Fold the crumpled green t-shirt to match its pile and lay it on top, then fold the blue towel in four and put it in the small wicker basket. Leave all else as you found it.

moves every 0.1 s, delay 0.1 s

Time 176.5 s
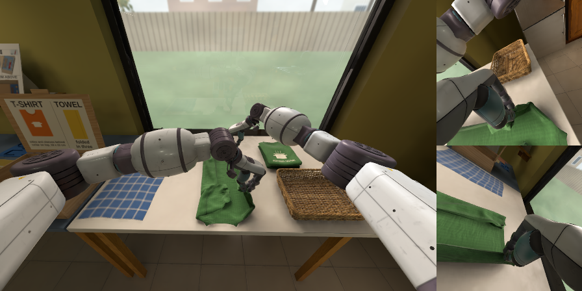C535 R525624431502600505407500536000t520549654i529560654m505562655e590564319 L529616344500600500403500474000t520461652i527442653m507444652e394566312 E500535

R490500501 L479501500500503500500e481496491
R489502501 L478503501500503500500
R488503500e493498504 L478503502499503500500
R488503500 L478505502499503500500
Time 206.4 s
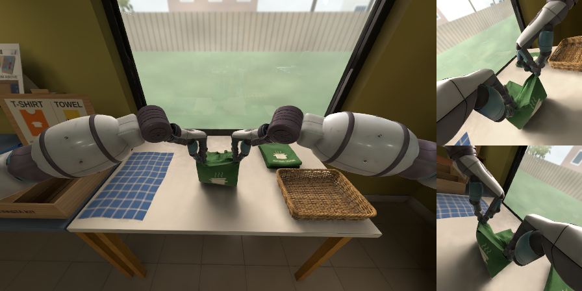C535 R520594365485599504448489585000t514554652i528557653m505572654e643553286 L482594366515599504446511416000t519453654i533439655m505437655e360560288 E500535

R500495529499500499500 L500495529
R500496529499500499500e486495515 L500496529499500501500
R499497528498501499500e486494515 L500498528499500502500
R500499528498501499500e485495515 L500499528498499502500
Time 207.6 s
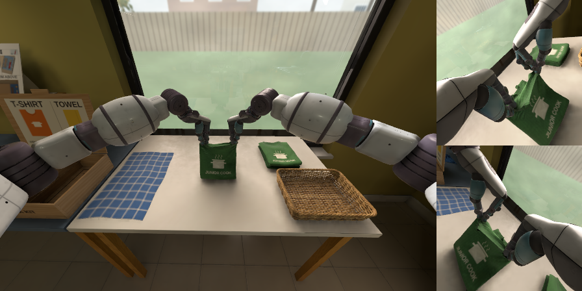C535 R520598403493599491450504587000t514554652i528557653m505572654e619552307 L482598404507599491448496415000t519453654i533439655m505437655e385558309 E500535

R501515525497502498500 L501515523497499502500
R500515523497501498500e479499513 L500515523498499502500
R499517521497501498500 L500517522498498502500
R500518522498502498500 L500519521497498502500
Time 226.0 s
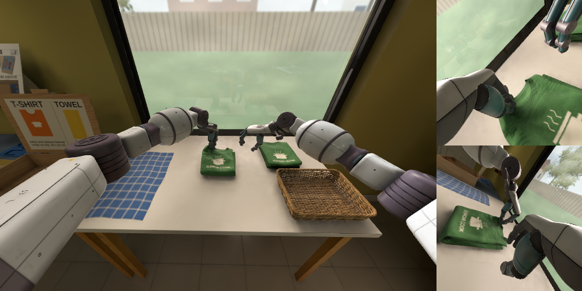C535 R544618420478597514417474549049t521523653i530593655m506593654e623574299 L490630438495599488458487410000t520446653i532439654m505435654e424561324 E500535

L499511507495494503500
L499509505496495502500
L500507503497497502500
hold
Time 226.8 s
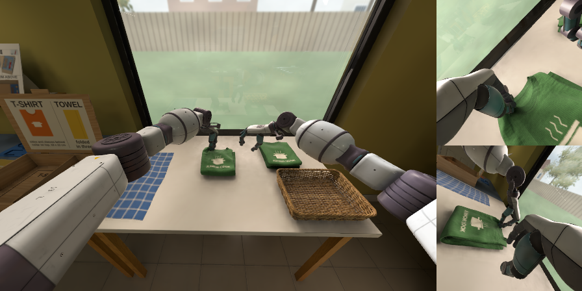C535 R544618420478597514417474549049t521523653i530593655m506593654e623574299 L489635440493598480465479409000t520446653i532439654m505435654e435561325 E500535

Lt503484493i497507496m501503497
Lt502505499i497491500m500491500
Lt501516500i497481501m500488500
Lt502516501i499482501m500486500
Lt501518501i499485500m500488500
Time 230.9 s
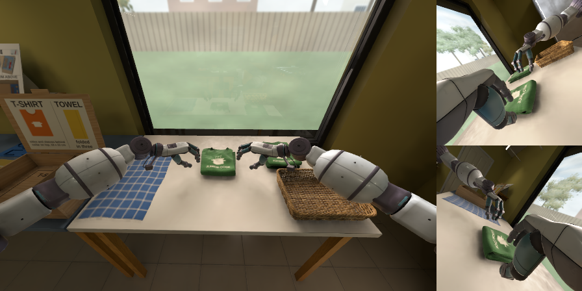C535 R536621387455587522422450538060t521518653i530598655m505599654e641587273 L467621388545587521421550465028t522466653i530418655m506418654e360585277 E500535

hold
L500500500
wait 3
L499500500
hold
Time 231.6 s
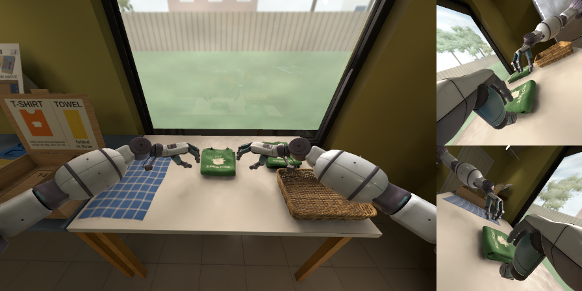C535 R536621387455587522422450538060t521518653i530598655m505599654e641587273 L467621388546587521421550464028t522466653i530418655m506418654e360585277 E500535

L500499499
hold
Lt500501500i500498500m500499500
R498500499 L502501499t500505500i500495500m500495500
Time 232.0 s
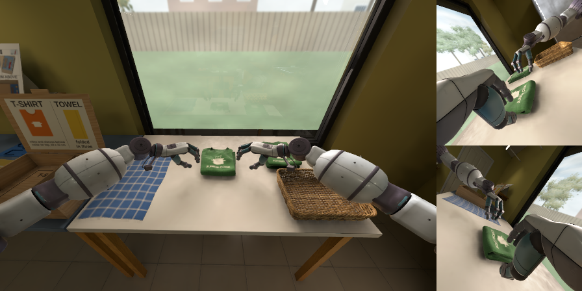C535 R536621387455587522422450538060t521518653i530598655m505599654e641587273 L467621388546587521421550464028t522466653i530418655m506418654e360585276 E500535

R496501497500501500500 L504501498500499500500t500508500i500492500m500492500
R493502495 L506501497t500511500i499490500m500489500
R492502494500502500500 L507501496500498500500t500511500i499489500m500489500
R492502495e502496500 L508502496500498500500t500509500i500491500m500491500
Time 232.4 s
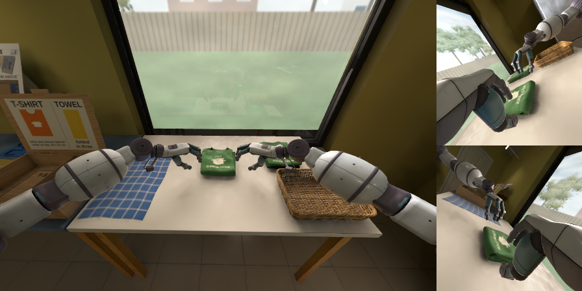C535 R533622385456587523423450540060t521518653i530598655m505599654e642587273 L470621387545587521422550463050t522477653i530407655m506406654e360585276 E500535

R492502496500502501500 L507502496500498500500m500495500
R492503496500502501500 L507502497500498500500
R492504496500502500500 L507503498500498500500
R493504497500502500500 L506503498500498500500
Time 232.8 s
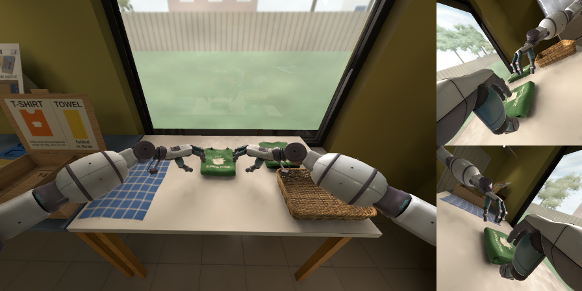C535 R530623384456587524424450542060t521518653i530598655m505599654e642586272 L473622386545587523423550460060t521482653i530402655m505402654e360585276 E500535

R493504497500502500500 L506504498500498500500
R493504498500502500500 L506504498500498500500
R493504498500502500500 L507504498500498500500
R494505498500502500500 L506505499500498500500
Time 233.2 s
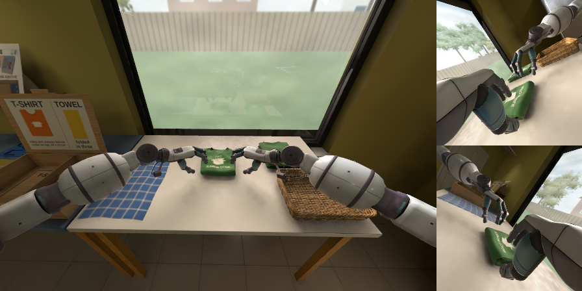C535 R527625383457587525426450544060t521518653i530598655m505599654e642586273 L475624385544587524424550458060t521482653i530402655m505402654e360584276 E500535

R494504498501502500500 L505505499500498500500e499496502
R495504499501502500500 L505505499500498500500
R495505499500502500500 L504504499501498500500
R495505500 L504505500501498500500
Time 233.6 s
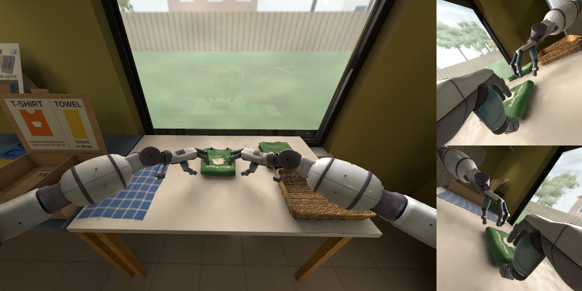C535 R525627382458587527427450546060t521518653i530598655m505599654e642586273 L477626384543587525425550456060t521482653i530402655m505402654e360583277 E500535

R495505500500501500500 L504505500
R496507501 L504506501
R497507502 L504507501
R497508502e497501503 L504508502
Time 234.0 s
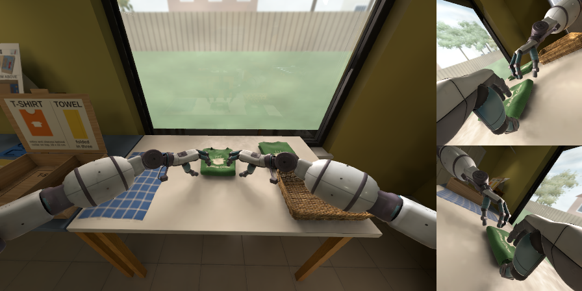C535 R523629383458587527427450547060t521518653i530598655m505599654e641587274 L479628385543586526426550455060t521482653i530402655m505402654e360584277 E500535

R498507503 L503507502
R498506502 L502506502
R498505501 L501505502
R499502501
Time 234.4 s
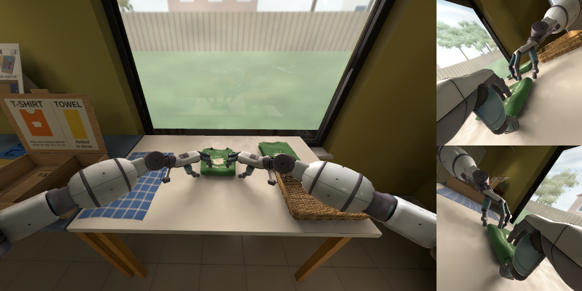C535 R522632383458587527427450547060t521518653i530598655m505599654e640588274 L480631386543586526426550455060t522482653i530402655m505402654e362586278 E500535

hold
hold
R499501501t501504500i500498500m500499500 L502503501t499497500i500502500m500502500
R498501502t501507500i500495500m500495500 L503503502t499494500i500506500m500505500
R497500502 L503502502
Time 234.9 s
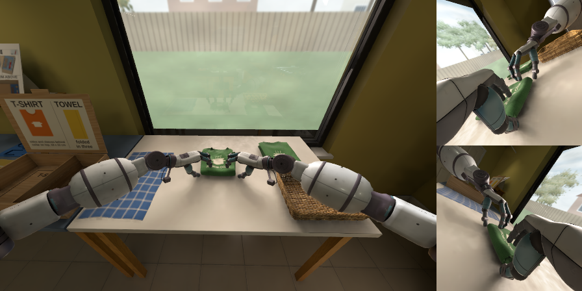C535 R522632384458587527427450547058t521519653i530597655m505598654e639588275 L481631386543587526426550455057t522479653i530402655m505402654e362586279 E500535

R497500502i500495500m500495500 L503501502500500500500t500496500i500506500m500505500
R498500502t500503500i500495500m500496500 L503501501t500497500i500506500m500505500
R498501501t500503500i500495500m500496500 Lt500497500i500507500m500505500
R499500501i500495500m500496500 L502500501t500497500i500507500m500505500
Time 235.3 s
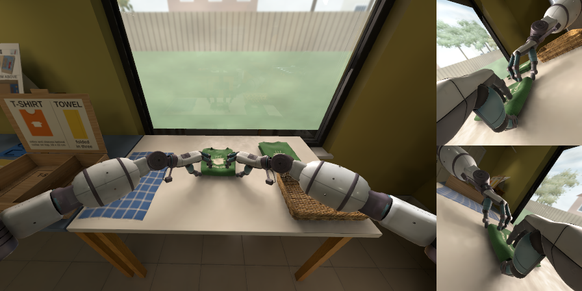C535 R520633385458587527427450547045t522525653i530590655m506591654e638589276 L482632387543587526426550455043t521474653i530412655m506410654e363586280 E500535

R499500501t500503500i500495500m500496500 Lt500496500i500507500m500505500
Rt499504500i500495500m500496500 L501501501t500496500i500507500m500505500
R499501500i500495500m500496500 Lt500496500i500507499m500505500
R499501500t500504500i500495500m500496500 Lt500496500i500507499m500505500
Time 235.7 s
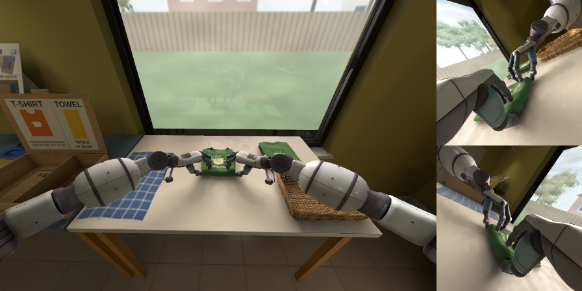C535 R520633385458587527427450547036t521529653i530584655m506586654e638589276 L482632387543587526426550455031t521470653i530420655m506416654e364587280 E500535

R499502500t500504500i500495500m500496500 L500501500t500496500i500506500m500505500
Rt500504500i500495500m500496500 L501501500t500495500m500505500
R499501501t500504500i500495500m500496500 L501501501t500495500i500505500m500505500
R499501501t500504500i500495500m500496500 L501501501t500495500i500506500m500505500
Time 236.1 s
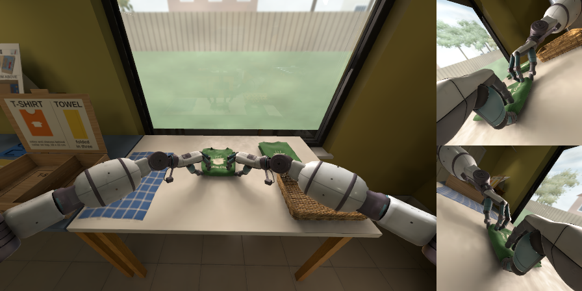C535 R520633385458587527427450547027t521533653i530578655m506582654e638589276 L483632387543587526426550455022t521466653i530426655m506421654e364587280 E500535

Rt500504500i500494500m500496500 Lt500495500i500506500m500505500
R500501500t500505500i500494500m500496500 L500502500t500495500i500506500m500505500
R500501500t500505500i500494500m500496500 L500502500t500494500i500507500m500505500
R499502500t500505500i500494500m500496500 L500502500t500494500i500507499m500505500
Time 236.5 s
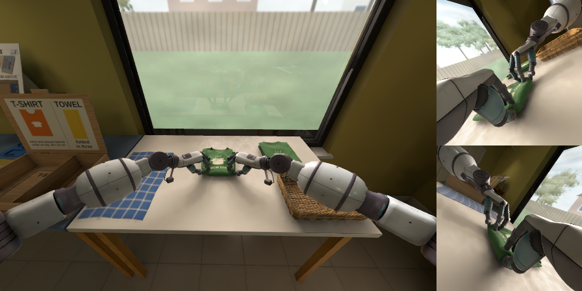C535 R520634385458587527427450547015t522538653i530571655m506577654e637589276 L483633387543587526426550455010t522461654i530432656m506428655e364588280 E500535

R499502500t500505500i500494500m500496501 L500502500t500493500i500508499m500506500
R500502500t500505500i500493499m500496500 L500502500t500492499m500506499
R500502501t500505500i500493499m500495500 L501502500t500496499i499504499m500506499
R500502501t500505500i500494499m500494500 L501503500m500507499
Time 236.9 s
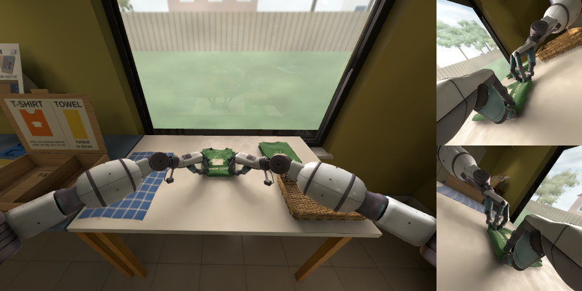C535 R519635386458587527427450547005t522543654i530566655m506572655e637590277 L483633387543587526426550455004t521459655i530436655m505433655e365588280 E500535

R500502500t500506500m500495500
R500502500t500508499i500496499m500494500 L500504501t501490498i500507498m501502499
Rt500503499m500494499 Lt502481495i499514495m501504497
Rm500493499 Lt503471490i499520492m501507495
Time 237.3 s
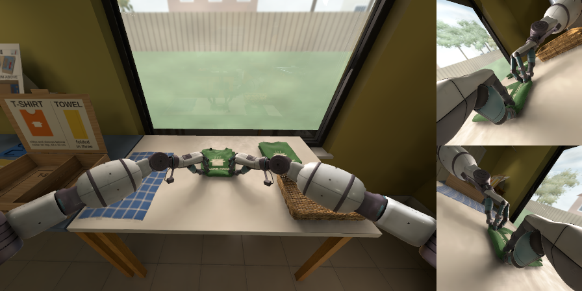C535 R519635386458587527427450547002t522544655i530565656m505567656e637590277 L483634388543587526426550455003t521458654i530435656m506434655e365588280 E500535

Rt500510497i499493497m500497498 Lt503469489i499522491m501510495
Rt501521494i499487495m501495497
Rt502530490i499481492m501493495
Rt503531488i499478491m501491495
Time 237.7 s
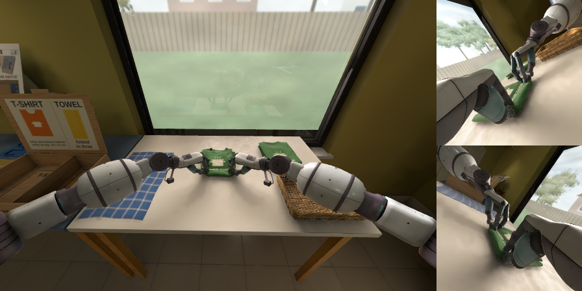C535 R519635385458586527427450547000t522545654i530565656m506566655e637590277 L483634387543587526426550455001t519457654i525435655m506435655e365588280 E500535

hold
Ri494480491
Ri501478491
hold
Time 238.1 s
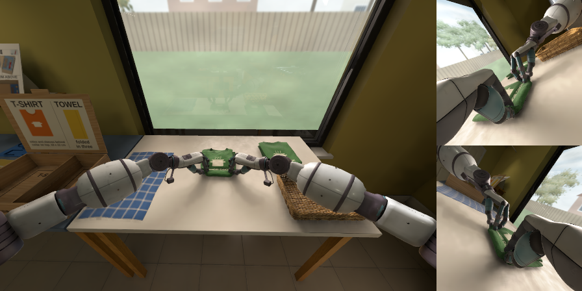C535 R519635385458586527427450547000t520546654i530565656m506565654e637590277 L483634387543587526426550455001t519457654i525435655m506435655e365588280 E500535

hold
hold
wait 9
R500497501 L499499501
R501492501 L499494501
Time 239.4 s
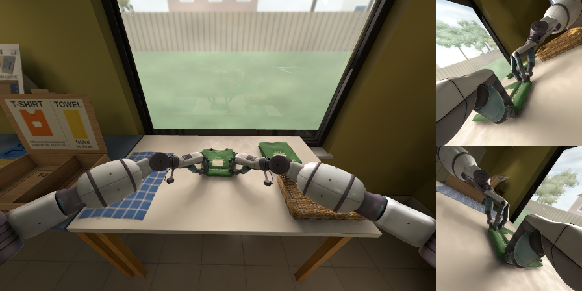C535 R519635385458586527427450547000t517546653i525566655m505564654e637590277 L483634387543587526426550455001t519457654i525435655m506435655e365588280 E500535

R501487502 L499488502
R501483502 L499483502e497488504
R501481503 L499481503e497487504
R501482503 L499481504e498489504
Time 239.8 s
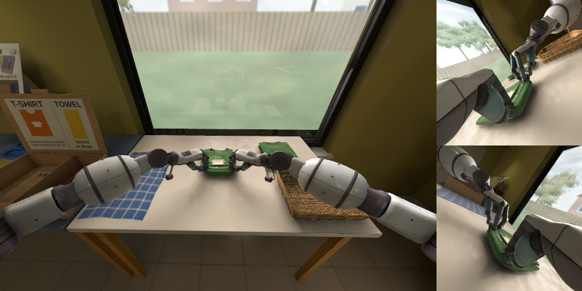C535 R519629386458587527427450547000t517546653i525566655m505564654e638588277 L483628388543587526426550455001t519457654i525435655m506435655e364586281 E500535

R501483503 L500483503
R500483504 L500482504
R500482505e501490505 L500482505
R500482505e501489506 L500482505
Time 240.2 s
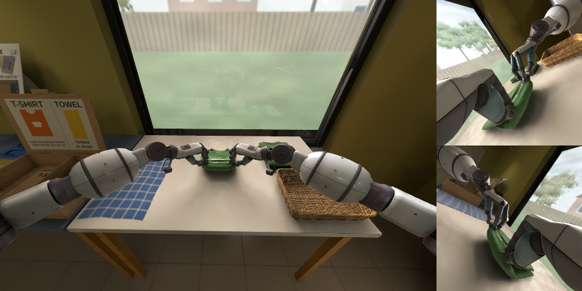C535 R519622388458587527427450547000t517546653i525566655m505564654e638585279 L482621390543587526426550455001t519457654i525435655m506435655e363581283 E500535

R501482506 L500482506
R501483506 L500483506
R501482507 L500483507
R500484507 L500483508
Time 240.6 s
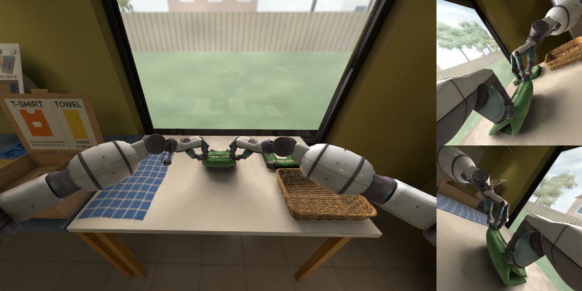C535 R520613391458587527427450547000t517546653i525566655m505564654e638580281 L483612393543587526426550455001t519457654i525435655m506435655e364578285 E500535

R500487506 L500487507
R500491505 L500491505
R500495503 L499495502e499494502
hold
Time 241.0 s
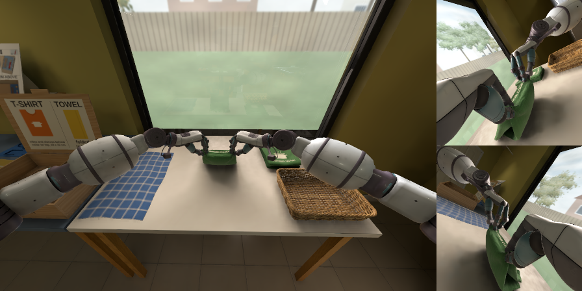C535 R520608393458587527427450547000t517546653i525565655m505564654e637579283 L483608395543587526426550455001t519457654i525435655m506435655e364576287 E500535

hold
L500500500
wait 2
R500496502 L500496503
R500491505 L500491505
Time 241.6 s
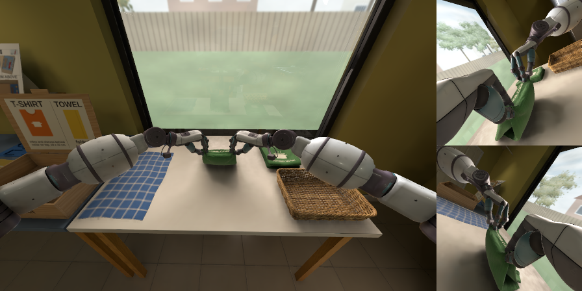C535 R520608393458587527427450547000t517546653i525565655m505564654e637579283 L483608395543587526426550455001t519457654i525435655m506435655e365575287 E500535

R501484508 L500484508
R501481510e497490508 L500481510
R501478511e497488509 L500479511
R501479511e496490509 L500479511
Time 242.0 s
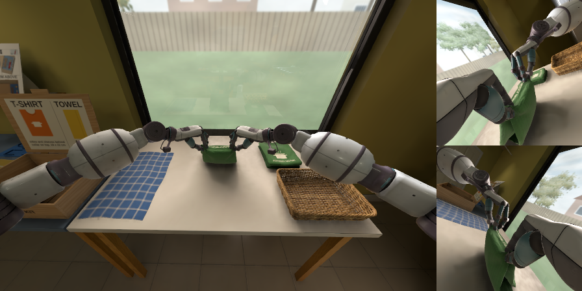C535 R520601397458587527427450547000t517546653i525565655m505564654e636575287 L483601399543587526426550455001t519457654i525435655m506435655e366572290 E500535

R500478510 L500478511
R500478510 L500477510
R501478510 L500479509
R500479510 L500478510
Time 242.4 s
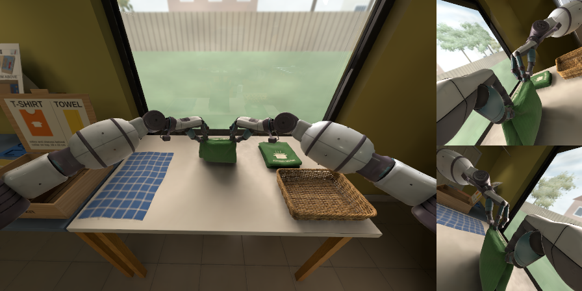C535 R520592401458587527427450547000t517546653i525565655m505564654e634572290 L483591403543587526426550455001t519457654i525435655m506435655e368569293 E500535

R500478510 L500478510e505489508
R501478509 L499478510e504487507
R501478508 L499478509e504488507
R500478509 L500479508e505489508
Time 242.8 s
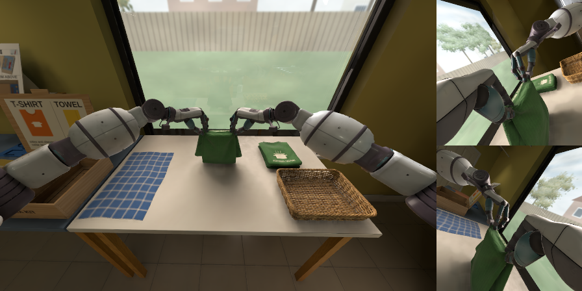C535 R520583405458587527427450547000t517546653i525565655m505564654e632568294 L483582408543587526426550455001t519457654i525435655m506436655e371565297 E500535

R500478509 L500478509
R500477509 L500477509
R501478508e496487507 L500477508
R501479507e496487507 L500478508
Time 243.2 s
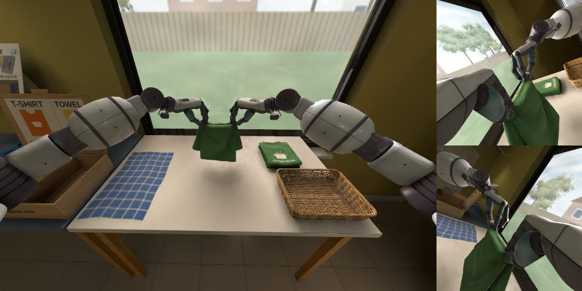C535 R520573409458587527427450547000t517546653i525565655m505564654e629564297 L483572411543587526426550455001t519457654i525435655m506436655e373560300 E500535

R500481506e496490506 L500481506
R500487504 L500487504
R500493502
L500498501
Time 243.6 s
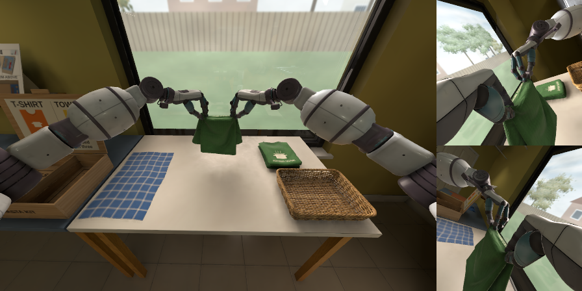C535 R520567412458587527427450547000t517546653i525565655m505564654e628561299 L483566414543587526426550455001t519457654i525435655m506436655e375558302 E500535

hold
hold
hold
hold
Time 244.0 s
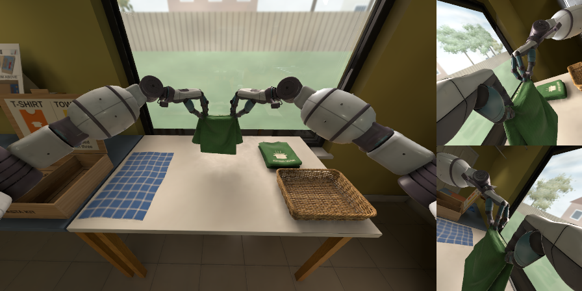C535 R520566412458587527427450547000t517546653i525565655m505564654e628561299 L483565414543587526426550455001t519457654i525435655m506436655e375557302 E500535

hold
hold
hold
hold
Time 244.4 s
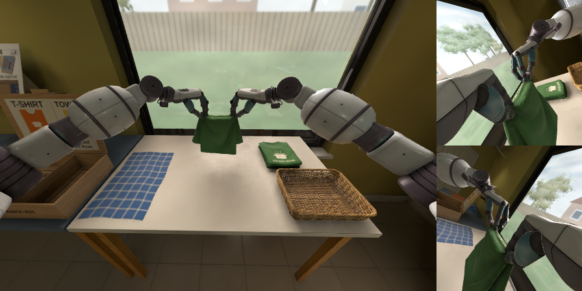C535 R520566412458587527427450547000t517546653i525565655m505564654e628561299 L483565414543587526426550455001t519457654i525435655m506436655e375557302 E500535

hold
hold
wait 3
R501501508 L500501508
R501502517 L500502517
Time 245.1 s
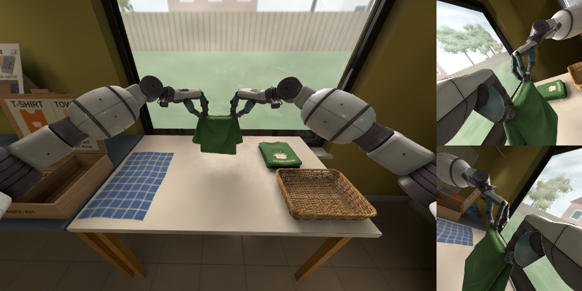C535 R520566412458587527427450547000t517546653i525565655m505564654e627561300 L483565414543587526426550455001t519457654i525435655m506436655e376558303 E500535

R501506526 L500506525
R500508530 L500509529e521502514
R500510529 L500510528e520501513
R501510524 L500510523e518502511
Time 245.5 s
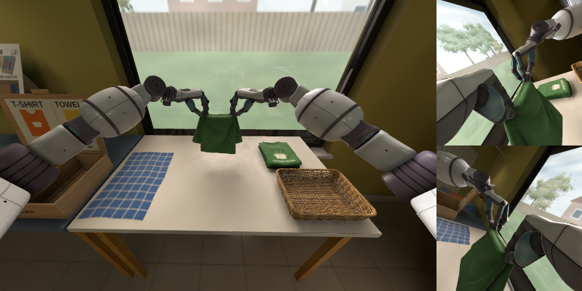C535 R520568421458587527427450547000t517546653i525565655m505564654e621563304 L483568423543587526426550455001t519457654i525435655m506436655e382559307 E500535

R501511518 L500511518
R501511514 L500511514
R501514510 L500514510
R500514506e497504501 L500516506
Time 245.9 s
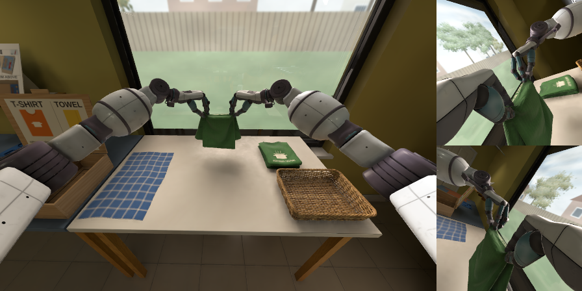C535 R520573430458587527427450547000t517546653i525565655m505564654e614564308 L483572432543587526426550455001t519457654i525435655m506436655e389561311 E500535

R500516501e501504499 L499517501
R501518496 L499518496
R500519491 L499519491
R500520488 L500520488
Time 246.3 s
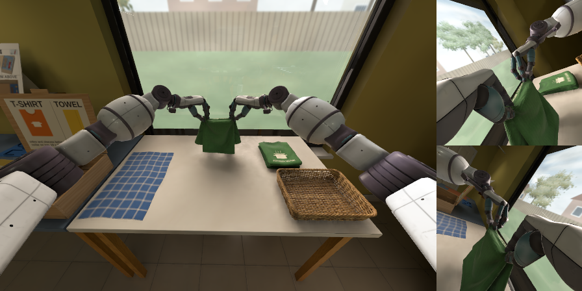C535 R520581430458587527427450547000t517546653i525565655m505565654e614569307 L483581432543587526426550455001t519457654i525435655m506436655e389566310 E500535

R500517486 L500517486e487508490
R500514484 L499514484e485505489
R500512481 L499512481
R500511479 L500510479
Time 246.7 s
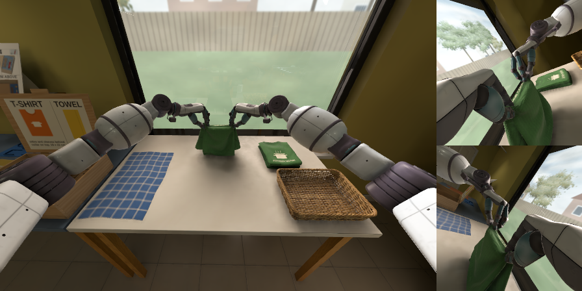C535 R520588425458587527427450547000t517546653i525565655m505565654e618572303 L483587427542587526426550455001t519457654i525435655m506435655e385568306 E500535

R500511478 L499511479
R500510479 L500511479
R500512480e514502488 L499511480
R500512481 L499512481
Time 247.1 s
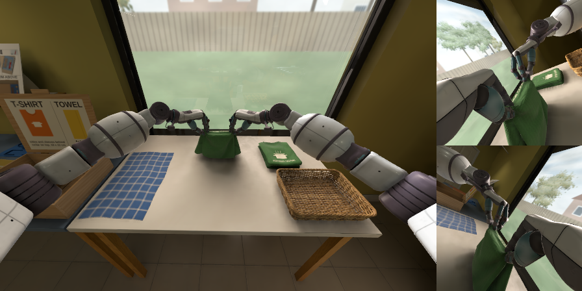C535 R520594415458587528427450547000t517546653i525565655m505564654e626575296 L483593417542587526426550455001t519457654i525435655m506436655e377572300 E500535

R500512481 L499513481e487503489
R500513481 L500513481e487502489
R500512481 L500512481e488503489
R500512481 L500512481e489504488
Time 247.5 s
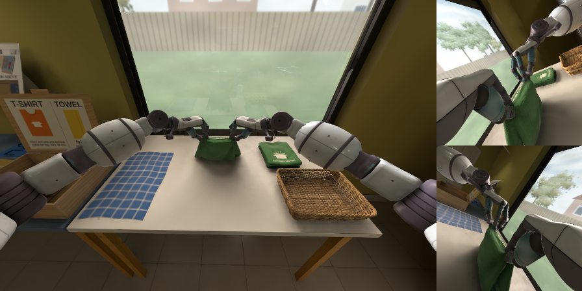C535 R520598408458587528427450547000t517546653i525565655m505564654e630576292 L483597410542587526426550455001t519457654i525435655m506435655e373573296 E500535

R500513481 L499514481e489504488
R499514482 L499513482
R500514482 L499514483
R500514482 L500514483
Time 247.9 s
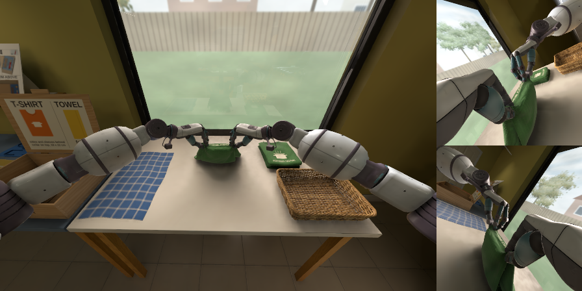C535 R520605399458587528427450547000t517546653i525565655m505564654e635578286 L483604400542587526426550455001t519457654i525435655m506436655e367575290 E500535

R500514483 L500514482
R500514483 L499514482
R500515483e508501490 L500515482
R500515483 L499515483
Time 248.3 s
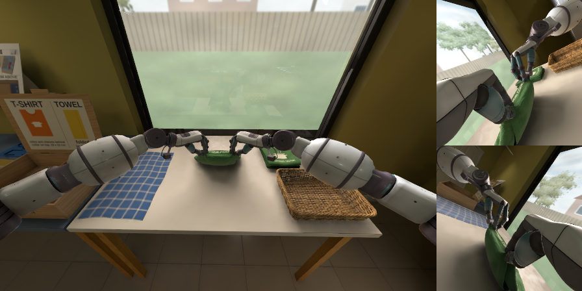C535 R520610392458587528427450547000t517546653i525565655m505564654e638580282 L483609394543587526426550455001t519457654i525435655m506436655e364577286 E500535

R500515483 L499516483
R500516482 L500515483e493502491
R500515483 L500515484e493500492
R500514483 L500515483
